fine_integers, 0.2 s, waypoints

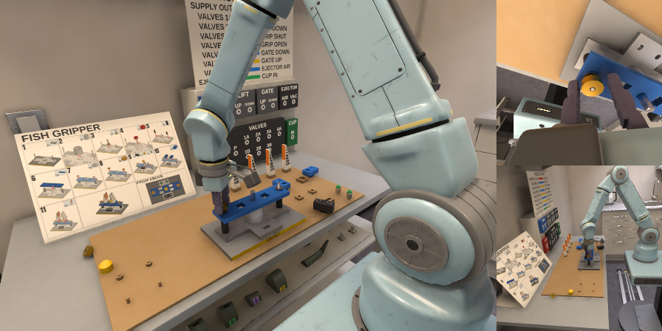R 431 108 106, -1 0 -100, 60 -80 0, 33. Base. Camera -29 343 410, 76 -53 -37, -59 -80 -6
43129,10759,10605,-29793,-9914,136,3345,0,0,0

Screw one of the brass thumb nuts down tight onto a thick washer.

42656,10114,10605,-26306,-17185,138,3345,0,0,0
